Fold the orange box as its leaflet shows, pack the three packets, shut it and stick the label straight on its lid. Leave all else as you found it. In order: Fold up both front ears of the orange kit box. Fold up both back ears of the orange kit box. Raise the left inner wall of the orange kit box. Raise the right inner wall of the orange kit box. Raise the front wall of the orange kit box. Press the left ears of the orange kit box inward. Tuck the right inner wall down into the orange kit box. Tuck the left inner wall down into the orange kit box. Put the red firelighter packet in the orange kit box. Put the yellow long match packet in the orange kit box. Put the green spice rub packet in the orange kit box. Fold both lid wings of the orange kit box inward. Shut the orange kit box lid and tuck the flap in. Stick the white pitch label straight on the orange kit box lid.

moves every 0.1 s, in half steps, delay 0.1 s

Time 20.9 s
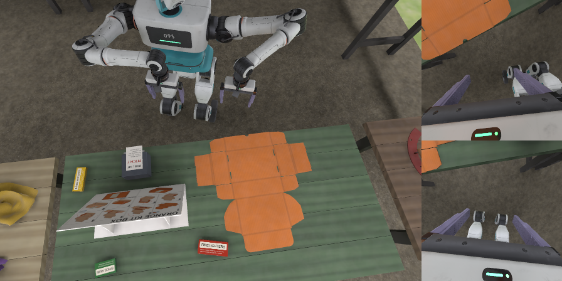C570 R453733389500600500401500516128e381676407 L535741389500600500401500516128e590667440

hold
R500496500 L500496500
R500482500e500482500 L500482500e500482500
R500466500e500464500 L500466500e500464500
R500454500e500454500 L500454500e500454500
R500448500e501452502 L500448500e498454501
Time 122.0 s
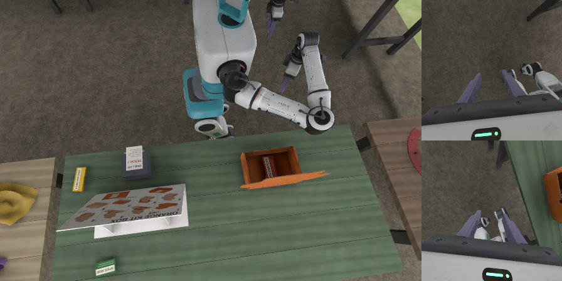C570 R591722403500600500456500410063e594669329 L584733498500600500497500400061e537669557

B474500500
B469500500
B463500500
B458500500
B453500500
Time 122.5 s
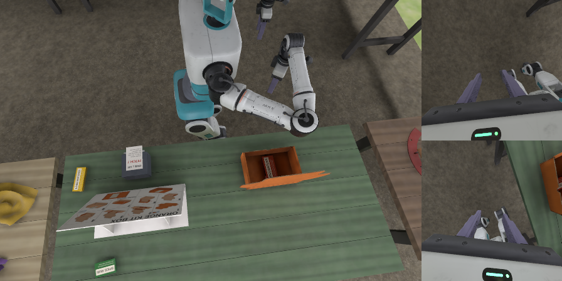C570 R576722401500600500456500410063e579669327 L569733496500600500497500400061e522669554

B449500500
B445500500
B442500500
B438500500
B435500500
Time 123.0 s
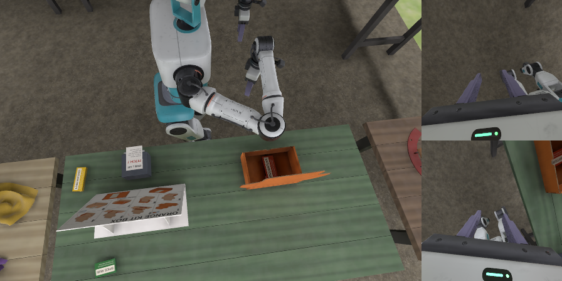C570 R548722397500600500456500410063e551669323 L541733491500600500497500400061e494669550

B433500500
B431500500
B429500500
B427500500
B427500500
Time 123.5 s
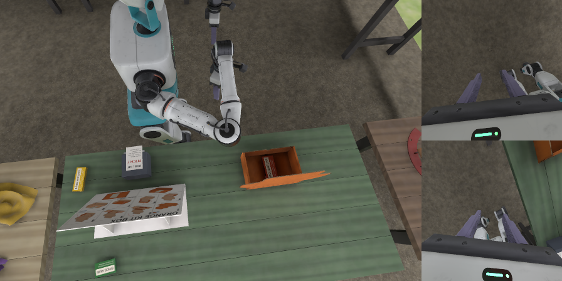C570 R511722391500600500456500410063e514669317 L504733486500600500497500400061e457669544

B427500500
B427500500
B427500500
B428500500
B430500500
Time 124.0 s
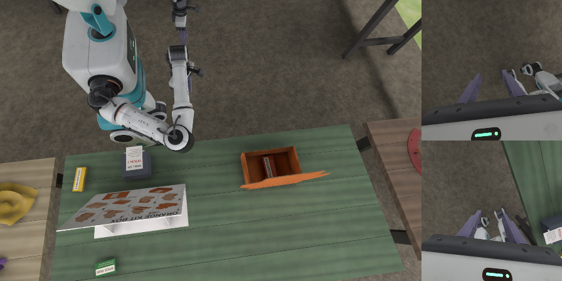C570 R471722385500600500456500410063e474669311 L464733480500600500497500400061e417669538

B432500500
B434500500
B437500500
B441499500
B445499500
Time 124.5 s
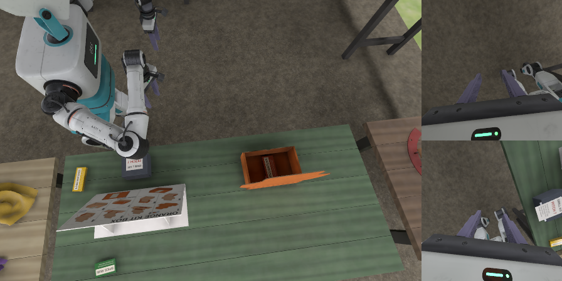C570 R434722380500600500456500410063e438669306 L428733474500600500497500400061e381669533

B448500500
B452501500
R500500500 L500500500 B457500501
B462500501
B467500500
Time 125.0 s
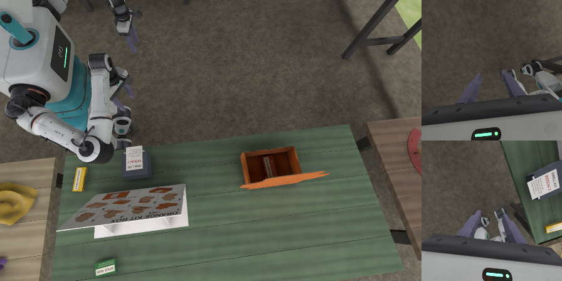C570 R407722376500600500456500410063e411669302 L400733470500600500497500400061e354669529

B473500499
B479500500
B484500500
B489500500
hold
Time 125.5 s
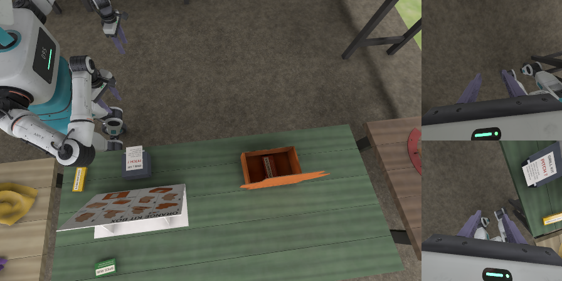C570 R393722373500600500456500410063e397669299 L387733468500600500497500400061e340669526

hold
hold
hold
hold
hold
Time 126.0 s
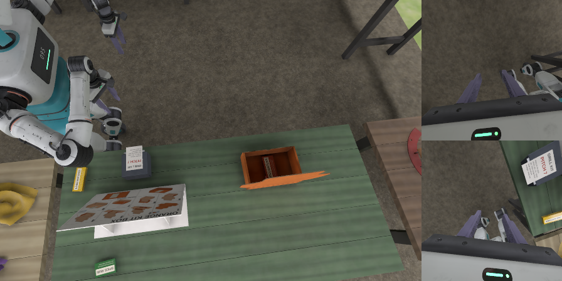C570 R393722373500600500456500410063e396669299 L386733468500600500497500400061e339669526

hold
B500500498
B502500491
B504500479
L502500499 B506500466
B508500454
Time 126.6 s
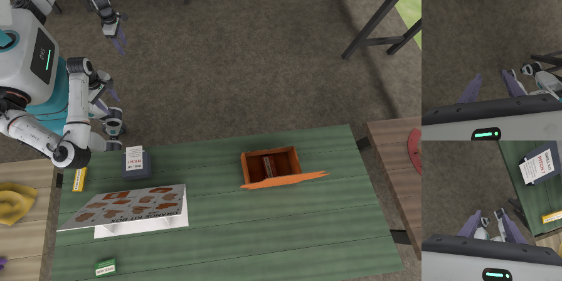C570 R392722371500600500454500411063e394669297 L389733465500600500494500400061e344669525

R500500497 L502500499 B509499445
L502500499 B511499437
B512499430
B513499426
B513499424
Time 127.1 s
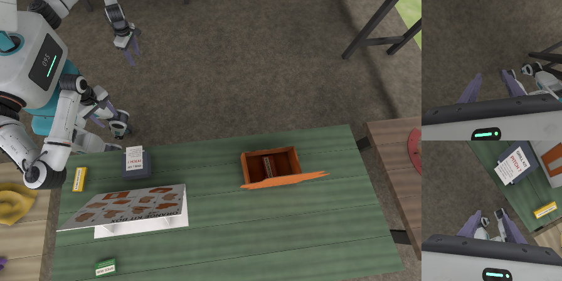C570 R391722352500600500436500423063e376669280 L408733446500600500473500404061e377669514

B513499424
B512499427
B511499432
L500500500 B510500438
B509500446
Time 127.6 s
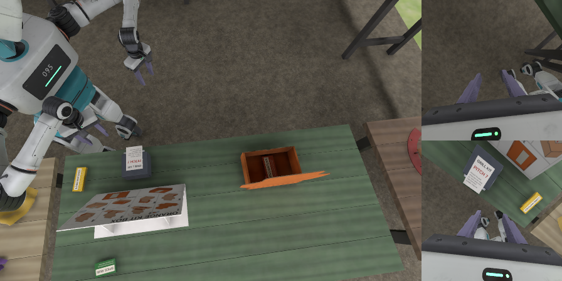C570 R383722330500600500417501444063e348669265 L425733415500600500447500415061e414669490

B508500456
B506500467
B504500479
L500500503
R501500502 B500500498
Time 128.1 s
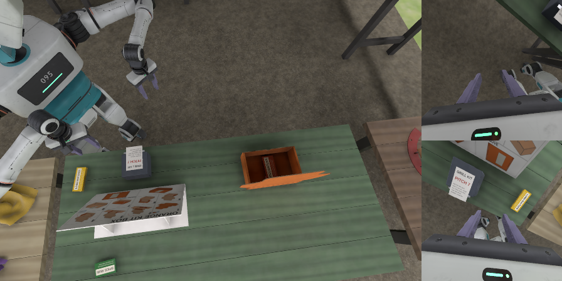C570 R377722320500600500409501457063e332669260 L431733397500600500435500424061e432669472

L500500503 B500500499
B500500497
R500500500 B501500495
B501500493
B502500491
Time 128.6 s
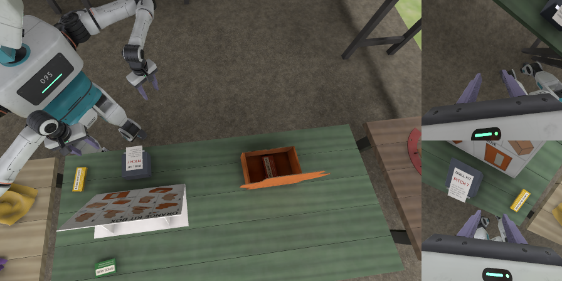C570 R376722319500600500409500459063e331669260 L431733396500600500434500425061e432669472

B502500490
B502500489
B502500488
B502500487
B502500486
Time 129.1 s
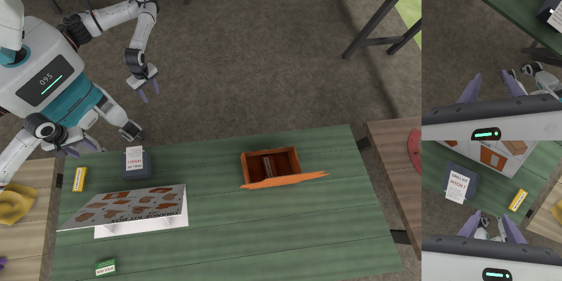C570 R374722317500600500407500462063e327669259 L432733392500600500431500427061e436669467

B502500485
B503500485
B503500484
B503500483
B503500483
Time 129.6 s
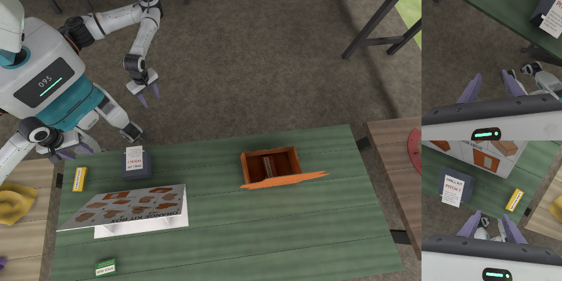C570 R371722313500600500405500467063e321669259 L433733385500600500427500431061e442669459

B503500483
B503500482
B503500482
B503500483
B503500483
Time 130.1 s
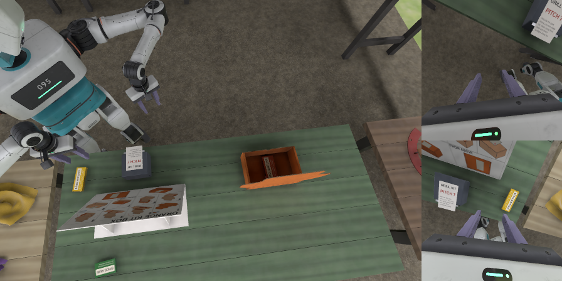C570 R367722309500600500403500474063e313669258 L434733376500600500423500437061e447669450

B503500483
B503499484
B503499485
B502500485
B502501486
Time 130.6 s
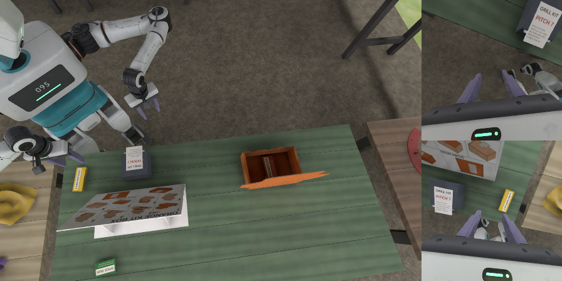C570 R363722305500600500402500480063e307669258 L434733368500600500419500441061e452669441

B502500487
B502500489
B502500490
B502500491
B501500492
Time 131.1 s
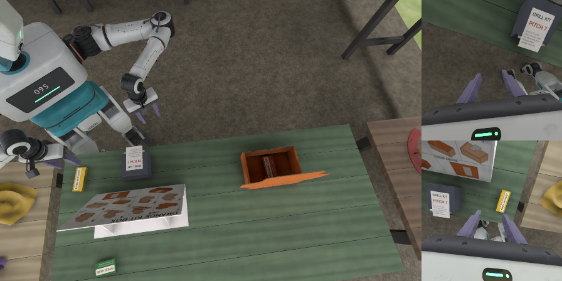C570 R360722303500600500401500484063e301669258 L434733363500600500416500445061e455669435

B501500493
B501500495
B501500497
hold
hold
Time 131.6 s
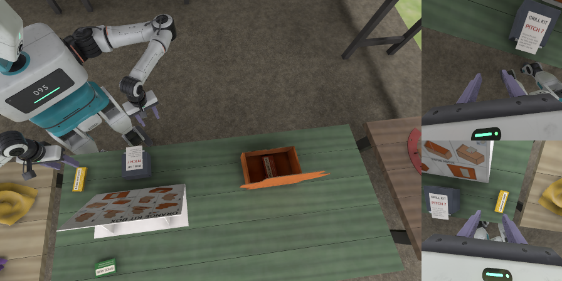C570 R359722302500600500401500487063e299669259 L434733360500600500415500447061e457669431

hold
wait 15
R483508452502526490517
R467516403505552481500 L493500495
R457520382508562475500 L458500462497508500500
R459520381506562476500 L423502432495514497500
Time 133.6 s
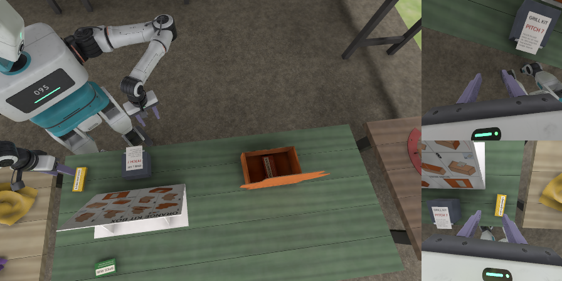C570 R355723292507600501400507506063e284671258 L434733359500600500415500447061e457669431

R460518380505562478500 L408502417493518498500
R464518382506562476500 L406502417493518498500e496490379
R483522382514562476500 L406502417493518498500e486486379
R503526378520562473500 L407502416492518499500
R517530377523562471500 L407502416492516499500
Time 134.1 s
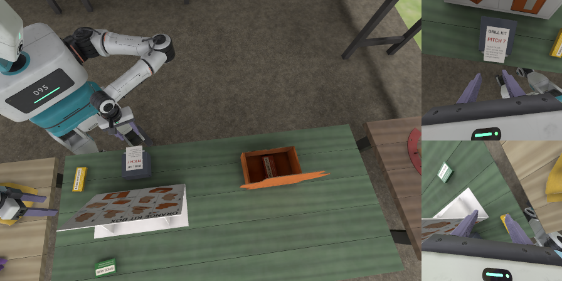C570 R346729260530595499424524561080e252675269 L410734339502600494408500461061e457666400

R521530378524562472500 L406502417492516499500
R524530379524562472500 L404502416492518499500
R531530381524558472500e521510488 L404506418492518499500
R552532390524550475500 L403522430492518499500
R572534399523540478500 L399538441493516498500
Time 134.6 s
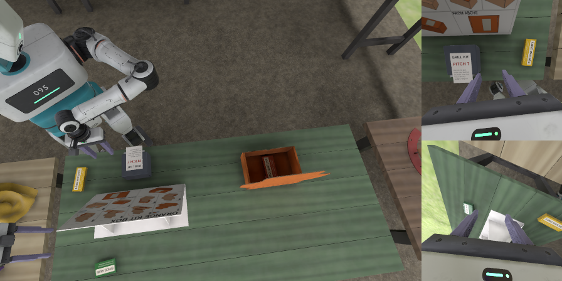C570 R351737226552585496477519596080e252678269 L384735316502599487403499476061e442666370

R581538407523536481500 L397544445492516499500
R588536415520532483500 L397546448492516499500
R603534452512520490500 L395544449492516499500
R615530491 L404542452494516499500
R580518506 L442526470494510499500
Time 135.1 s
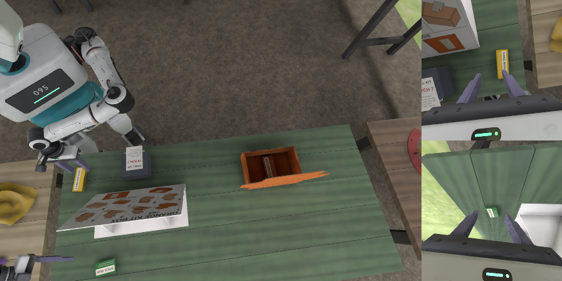C570 R371747203564577494509500600080e276687261 L355746302502598481400500491061e420672350

L481510490
R507498505
hold
hold
L502500499
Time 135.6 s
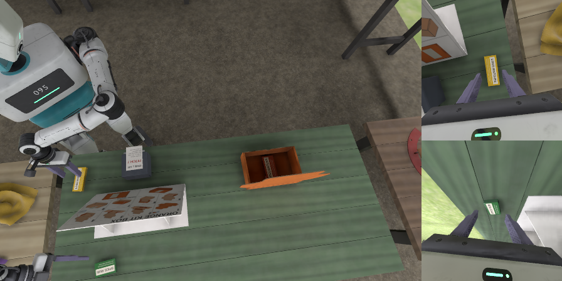C570 R381749203564577493510501600080e285689260 L347749298501598479400500496061e413674346

hold
R504500502
hold
hold
hold
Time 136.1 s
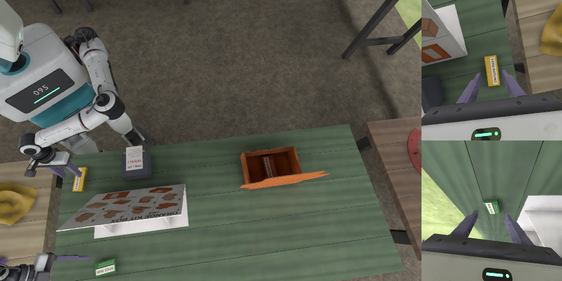C570 R382749203564577493509501600080e285689260 L347749298501598479400500496061e413674346

R520524499500500500503 L500528497
R540546498500498500500 L499554496500502500500
R550558498 L499566496
R546554496500498500500 L499562496
R533548499 L497550497
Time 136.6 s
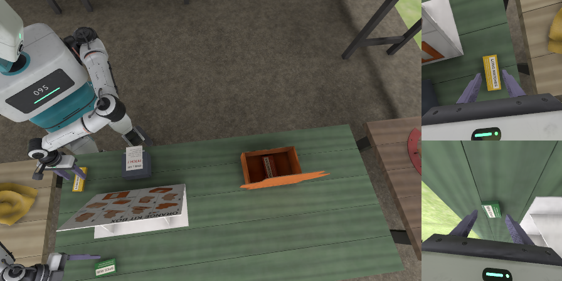C570 R390759203564577494508500600083e294693261 L347760297501598479400500497061e412679346

R517538499 L500534497
R507522499 L502518499
hold
hold
hold
hold
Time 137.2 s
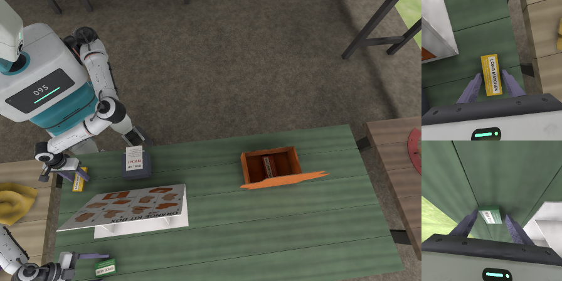C570 R393766203564577495508501600083e303697263 L347767297501598479400500497061e411683346

R499500498
R497498497
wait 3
R500500500500500500494 L500500500500500500494
hold
hold
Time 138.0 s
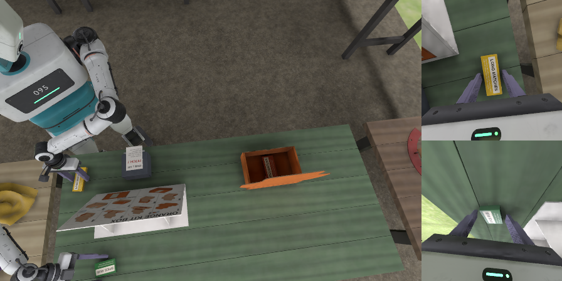C570 R393765202564577494508501600083e303697263 L347767296501598479400500497061e411683346

R500500500500500500494 L500500500500500500494
L500500500500500500494
R500500500500500500494 L500500500500500500494
L500500500500500500494
R500502500500500500494 L500500500500500500494
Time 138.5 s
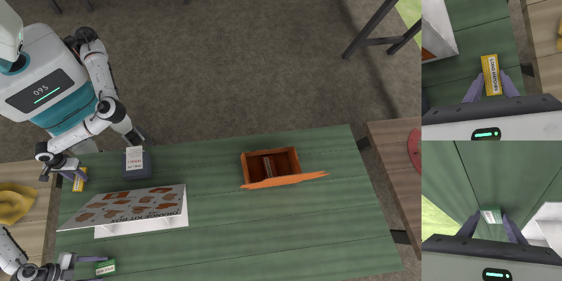C570 R393765202564577494508501600066e303697263 L347767296501598479400500497046e411683346

hold
R500500500500500500494
L500500500500500500494
R500500500500500500494
hold
